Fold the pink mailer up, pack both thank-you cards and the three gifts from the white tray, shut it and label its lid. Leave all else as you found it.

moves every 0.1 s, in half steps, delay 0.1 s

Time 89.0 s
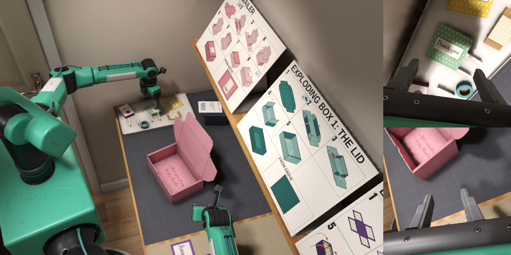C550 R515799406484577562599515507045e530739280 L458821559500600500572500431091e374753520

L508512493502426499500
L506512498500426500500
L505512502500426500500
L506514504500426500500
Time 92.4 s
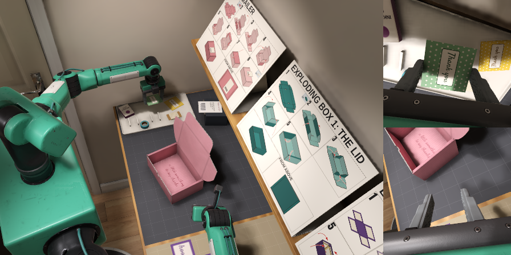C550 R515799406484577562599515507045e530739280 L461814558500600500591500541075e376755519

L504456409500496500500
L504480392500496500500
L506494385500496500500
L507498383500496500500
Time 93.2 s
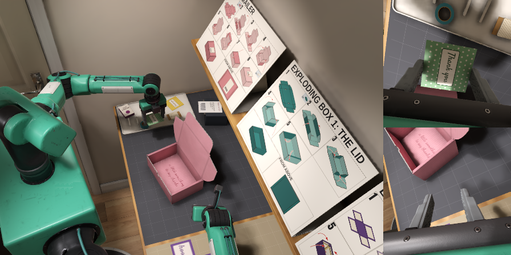C550 R515799406484577562599515507045e530739280 L465808513500600501589500546075e372758517

L530500387
L535500390498498501500
L542498392497496499500
L547498394
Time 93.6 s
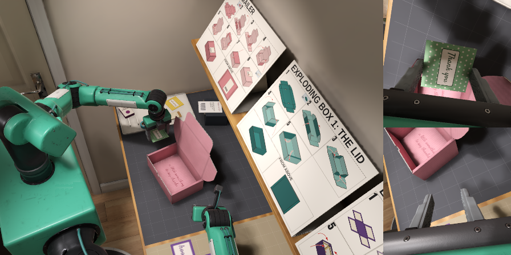C550 R515799406484577562599515507045e530739280 L472808491500600500588500548075e383768512

L550498395500498500500e584540468
L552498396500498500500
L553498398
L551500399500498500500
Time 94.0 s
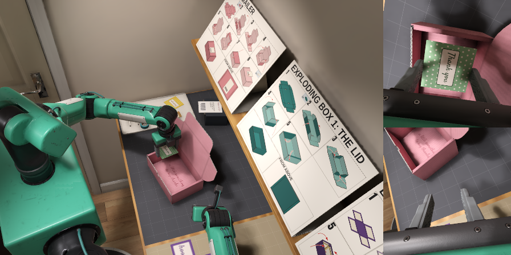C550 R515799406484577562599515507045e530739280 L483808469500600500587500549075e400776504

L549512404500498500500
L545526412
L530554441499498498500e533526461
L513578470e502522476
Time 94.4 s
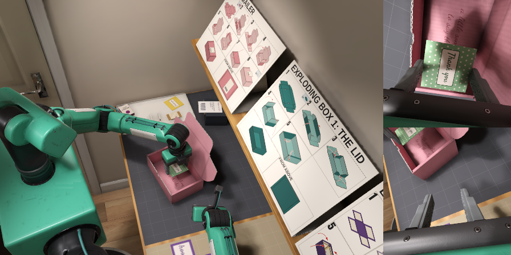C550 R515799406484577562599515507045e530739280 L493814452500600500586500550075e413783494

L500592494e484522485
L496590499500500500500e482522485
L496574501
L498550501
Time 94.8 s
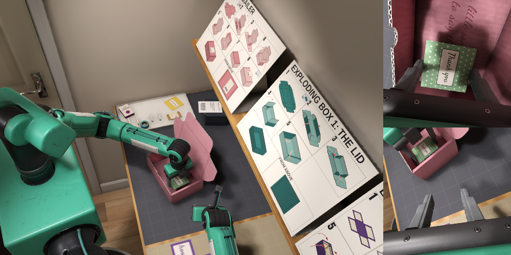C550 R515799406484577562599515507045e530739280 L493832451500600500586500551075e410787491

L498526501
L498508501500500500510
hold
hold
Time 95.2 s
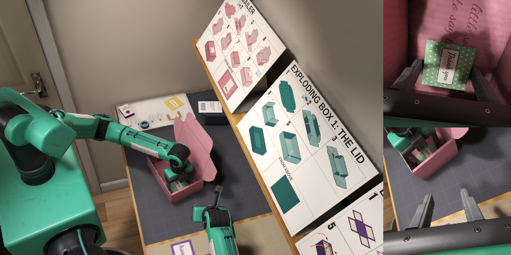C550 R515799406484577562599515507045e530739280 L493836451499600500586500551085e409788490

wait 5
L498498501
hold
hold
L498500501
hold
L498492501
L498462501
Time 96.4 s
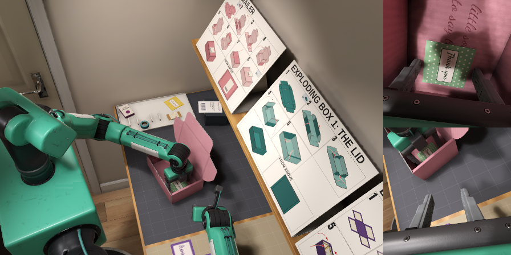C550 R515799406484577562599515507045e530739280 L493835451500600500586500551085e409788490

L498428501
L497410499e521476516
L496408501
L491414516
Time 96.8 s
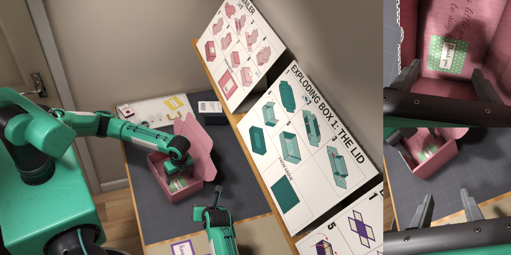C550 R515799406484577562599515507045e530739280 L493819451500600500586500551085e412784493

L480424535
L465450561500498500500
L453478583500498500503
L447494595500498500500e423468553
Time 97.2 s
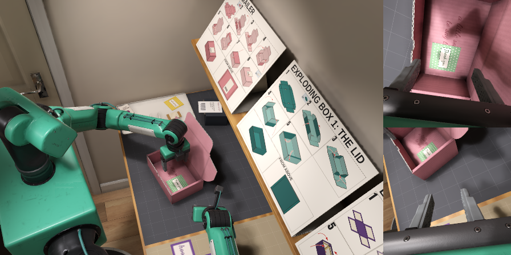C550 R515799406484577562599515507045e530739280 L487808463500600500586500551088e406779500

L446498598
L447500595500498500500
L449500595
L451498596500498500500
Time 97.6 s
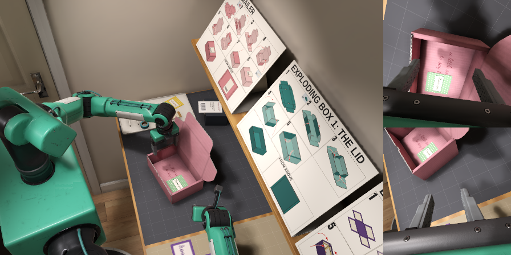C550 R515799406484577562599515507045e530739280 L476808483500600500585500552088e388772510

L456500598500498500503
L467504603500498500500
L476506604500498500500e463462522
L489508606
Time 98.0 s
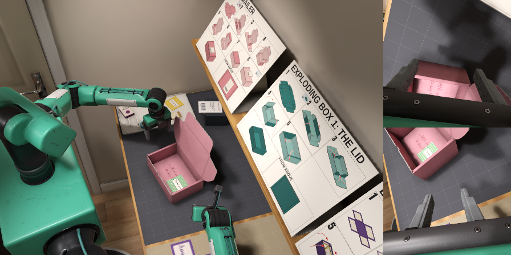C550 R515799406484577562599515507045e530739280 L469809504500600499584500554091e376764515

L499508604502496499500
L512510604
L522514603
L527516601501498502500
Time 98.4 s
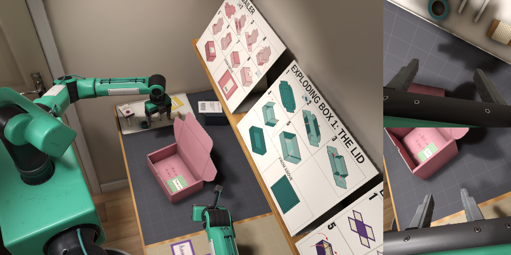C550 R515799406484577562599515507045e530739280 L471812527500600500583500555091e378761516

L531514599
L532514601502498499500
L533516599502498499500
L533516599502496499500
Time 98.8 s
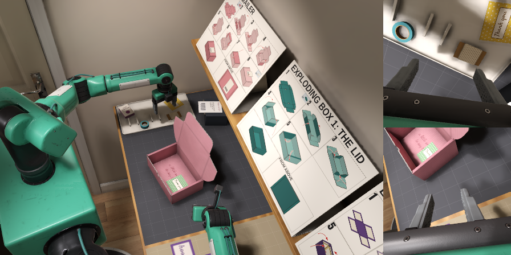C550 R515799406484577562599515507045e530739280 L477815548500600499583501557091e389761516

L533514599
L533514599502498499500
L530512591502498499500
L520506557
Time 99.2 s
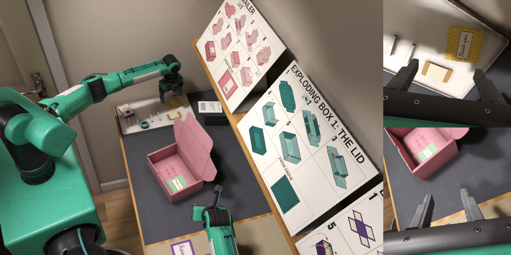C550 R515799406484577562599515507045e530739280 L484819569500600499581501558091e408757515

L507500519
L499498498
hold
L501502497
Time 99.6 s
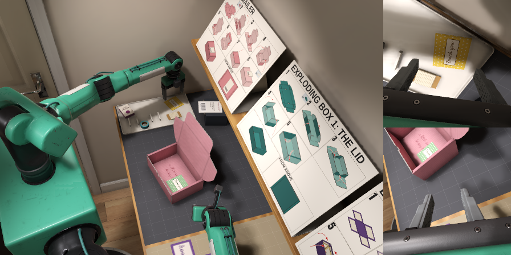C550 R515799406484577562599515507045e530739280 L484819572500600500581500558091e411756514

L502526499500498500500
L503550501500496500500
L503564501500494500500
L503564501
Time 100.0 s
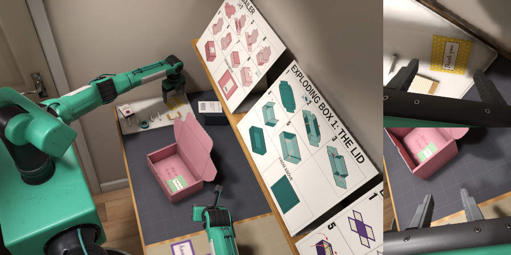C550 R515799406484577562599515507045e530739280 L485829573500600499580500560091e416758512

L502550499
L499532498
L499514496
L495506498503498501482
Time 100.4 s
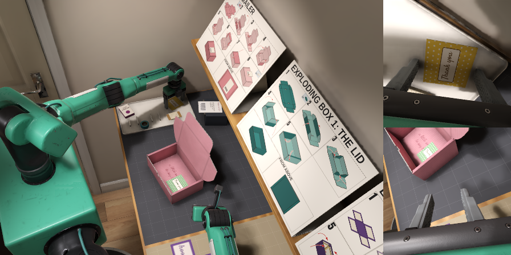C550 R515799406484577562599515507045e530739280 L486836573501600500579499561091e421758509

L495506498501498502500
L497508497
hold
hold
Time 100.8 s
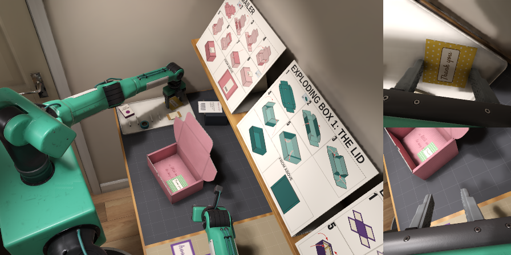C550 R515799406484577562599515507045e530739280 L486836573500600500579499561075e422758509

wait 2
L497470497
L497432497e465486521
L495404498e459476529
L492400490
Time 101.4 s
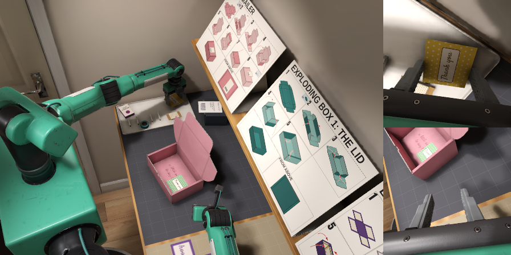C550 R515799406484577562599515507045e530739280 L486825573500600500579500561075e415756513

L490406472
L485418452500502500500
L476446426
L468470405498504501500
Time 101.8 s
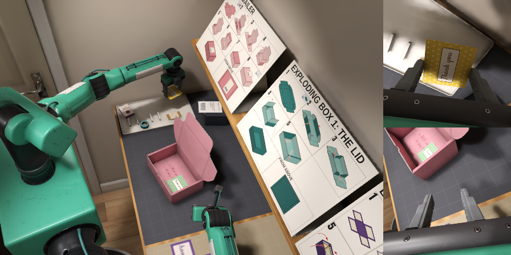C550 R515799406484577562599515507045e530739280 L483809564500600501579499561075e402756517

L464490394498504501500
L464496392497504499500e430514501
L463500390e436510499
L465498389498504501500e444506499
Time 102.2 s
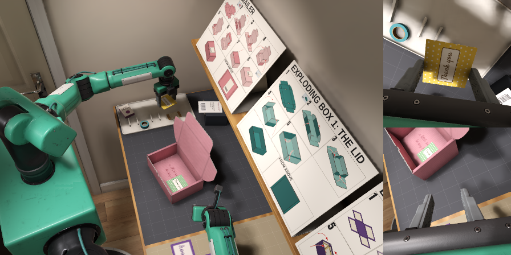C550 R515799406484577562599515507045e530739280 L476808543500600501581499559075e385759517

L466500387
L469500388498504501500
L473500389
L481500386500504500500
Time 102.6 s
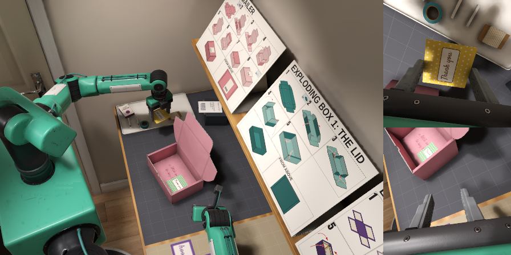C550 R515799406484577562599515507045e530739280 L470808520500600500583500556075e376760516

L491500384500504500500
L503500384497504499500
L519498387497504499500
L531500391498504501500
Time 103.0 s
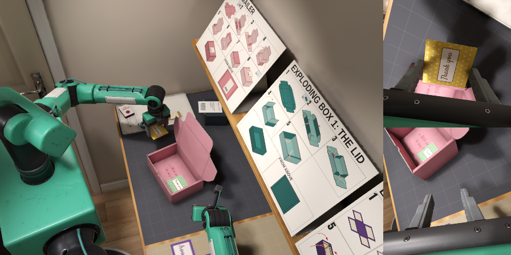C550 R515799406484577562599515507045e530739280 L470808496501600500584499554075e379766513

L541500394500504500500
L547502398500504500500e580538469
L547512405500504500500
L540528416
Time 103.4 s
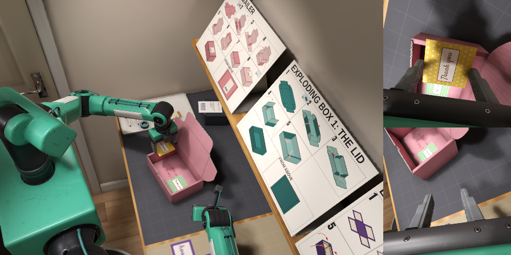C550 R515799406484577562599515507045e530739280 L480809476500600500586500552075e394775507

L524556443498502501500
L510578473
L502590493
L499588498
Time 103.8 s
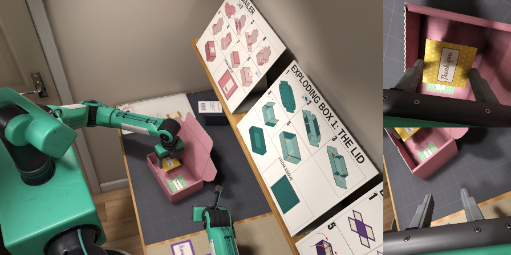C550 R515799406484577562599515507045e530739280 L483824468499600500586501551075e397782501

L498572501e490512489
L498550501501500497500
L498524501
L497508499500500500510
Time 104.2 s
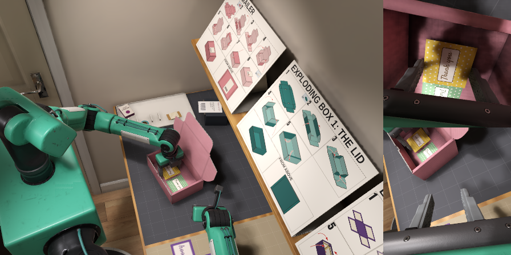C550 R515799406484577562599515507045e530739280 L483836468500600500586500551075e395784499

L498498501500500500500
hold
hold
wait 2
L498462501
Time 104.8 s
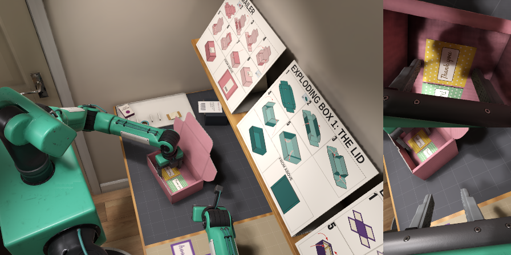C550 R515799406484577562599515507045e530739280 L483836468500600500586500551085e395784499

L498426501
L500408500
L497412499
L491414510e512472523
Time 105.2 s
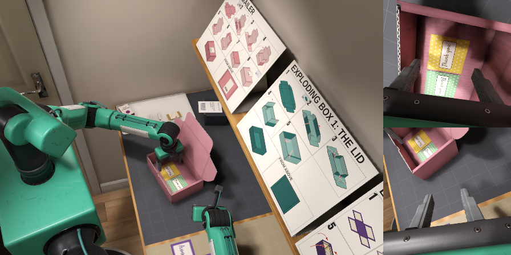C550 R515799406484577562599515507045e530739280 L483819468500600500586500551085e398780501

L480424526500500500494
L462448554
L448474574500500500496
L440492587
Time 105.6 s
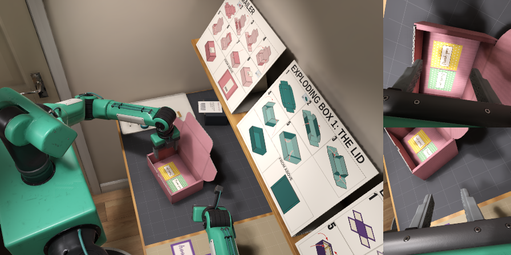C550 R515799406484577562599515507045e530739280 L476808478500600500586500551076e390773508

L438498588500498500496
L438500588
L440500587
L442502587e430444523
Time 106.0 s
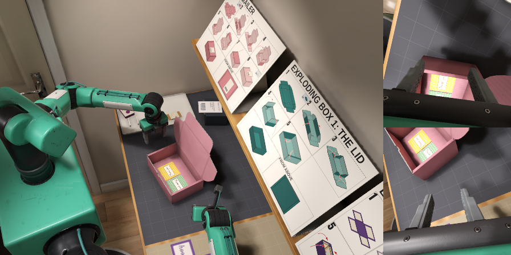C550 R515799406484577562599515507045e530739280 L464808496501600500586500552072e373764514

L440504587501500502496
L440506587
L439510585
L439512585
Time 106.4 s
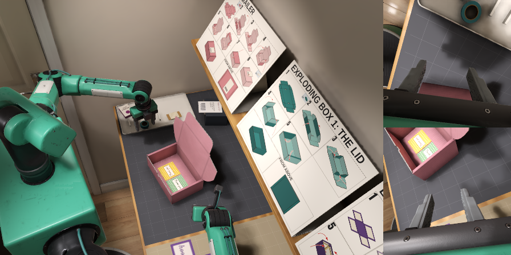C550 R515799406484577562599515507045e530739280 L452810515500600500586500552068e358751518

L441516585
L442518582500498500500
L440520583
L440520583
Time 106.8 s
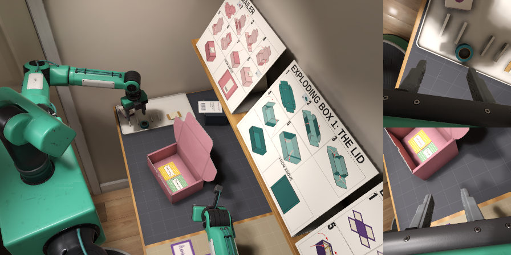C550 R515799406484577562599515507045e530739280 L439814533500600500585500552068e349741518

L440520583
L442520582
L445518579
L464510549
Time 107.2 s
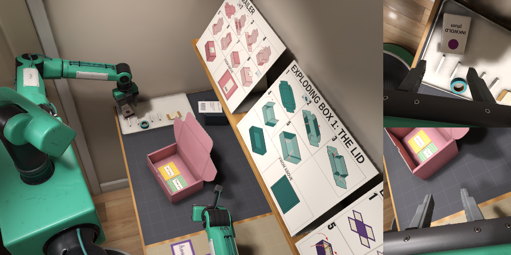C550 R515799406484577562599515507045e530739280 L428819550500600500585500552068e345734518

L485502516
hold
hold
hold
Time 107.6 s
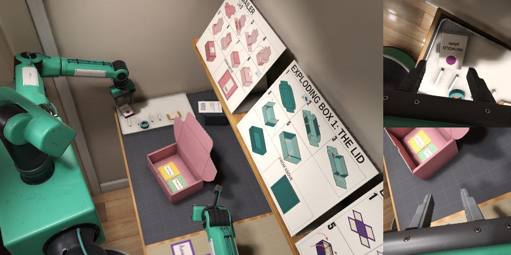C550 R515799406484577562599515507045e530739280 L426819553500600500585500552068e344734518

hold
L501498496
hold
L501496496
L501496496
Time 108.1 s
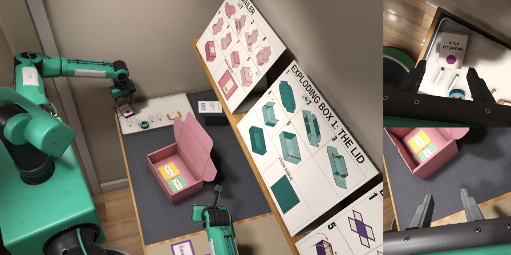C550 R515799406484577562599515507045e530739280 L426819553500600500585500552068e345734518

hold
hold
L504528501500496500497
L509556501500492500496
L509564501
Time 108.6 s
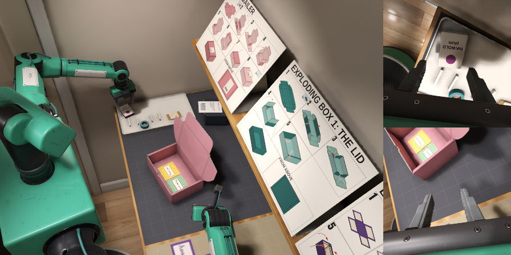C550 R515799406484577562599515507045e530739280 L427823553500600499584500554068e346739518

L505550502502496499500
L502538499
L499530496
L499516496
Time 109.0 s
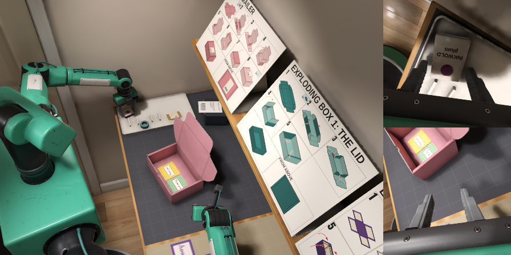C550 R515799406484577562599515507045e530739280 L428834553500600500583500556064e349746516

L499504496500500500485
L499498498
L497498499
hold
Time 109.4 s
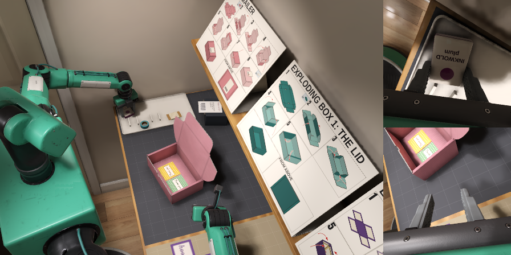C550 R515799406484577562599515507045e530739280 L428835553500600500583500556051e349747516

hold
L499500496
hold
L499492496
L499462496
L499426498
L501404496
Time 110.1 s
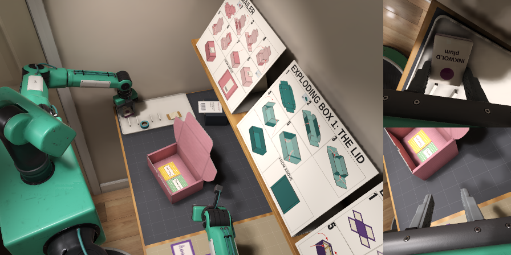C550 R515799406484577562599515507045e530739280 L428831553500600500583500556051e347742517

L504404488
L515412471
L527428450
L542452426500502500500
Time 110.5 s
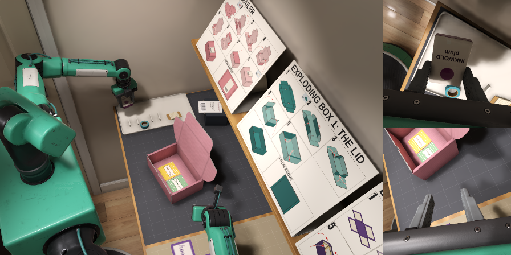C550 R515799406484577562599515507045e530739280 L430812549500600500583500556051e345733519

L551474412e522528503
L555490404500502500500
L556496401
L556500400500502500500
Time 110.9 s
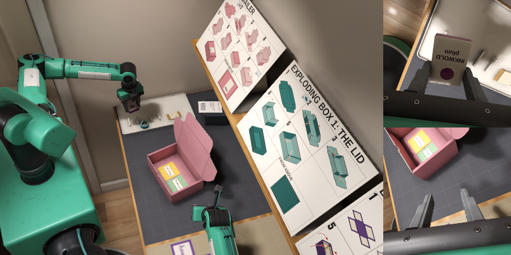C550 R515799406484577562599515507045e530739280 L441808532500600500584500555051e350740519

L556498401
L557498403499502498500
L556498401
L554498402500502500500
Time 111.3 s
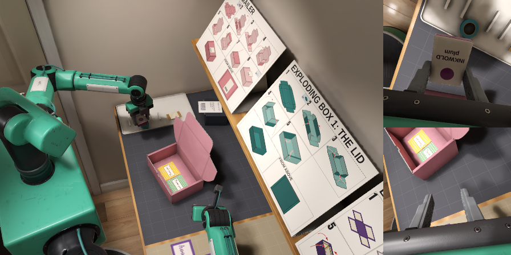C550 R515799406484577562599515507045e530739280 L453808512500600500584500554051e361754517

L555498404500504500500
L557498403
L556498401
L554498402500502500500
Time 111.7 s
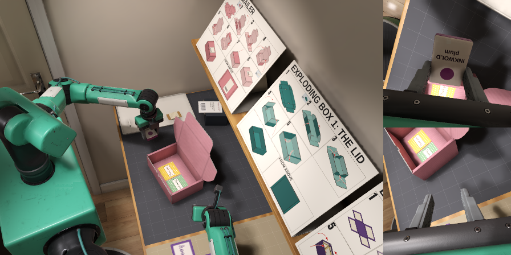C550 R515799406484577562599515507045e530739280 L465808492500600500585500552051e377767513

L554500402e589546468
L554510407500502500500e585542463
L548524415e573540459
L530552442e540536464
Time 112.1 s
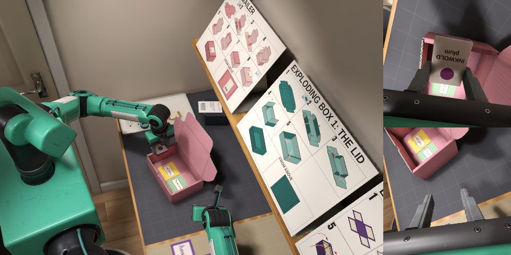C550 R515799406484577562599515507045e530739280 L476809472500600500586500551051e394777505

L513574470499502498500
L501588491
L497588499
L498572501
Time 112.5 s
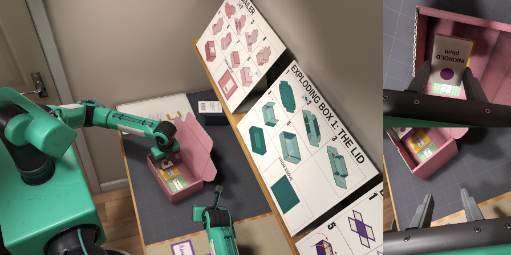C550 R515799406484577562599515507045e530739280 L480825466500600500586500551051e393782500

L497548499
L497524499500500500500
L497506499500500500510
L500498500
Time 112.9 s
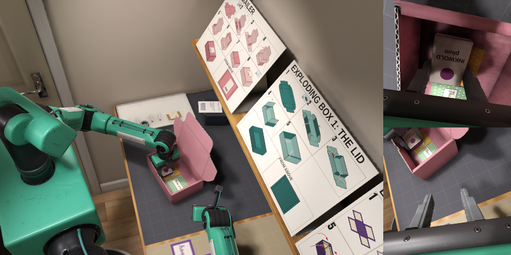C550 R515799406484577562599515507045e530739280 L480834466500600500586500551051e392784499

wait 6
L498498501
hold
hold
hold
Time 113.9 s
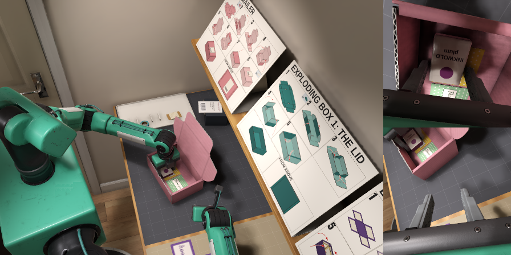C550 R515799406484577562599515507045e530739280 L480834466500600500586500551061e392784499

L498462501
L498424501e515478518
L498406501e521474522
L495408504e520474520
L487416522
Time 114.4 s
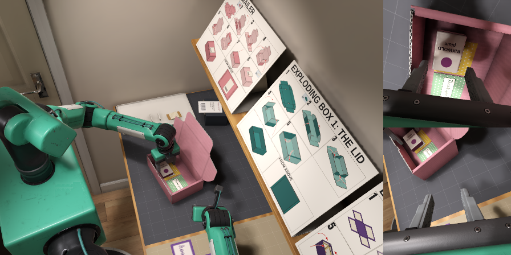C550 R515799406484577562599515507045e530739280 L479820467500600500586500551061e395780503

L478430546500500500497
L466458572
L458482591500498500500
L453498600
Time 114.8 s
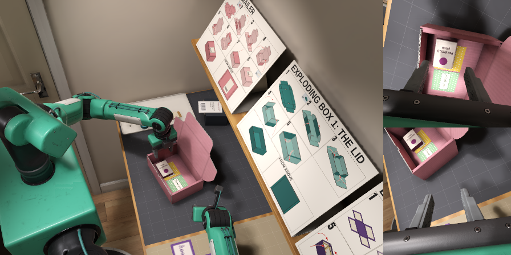C550 R515799406484577562599515507045e530739280 L475808478500600500586500551058e387772510

L453504600
L455508599
L453512600e438452522
L455518599500498500500e443454518
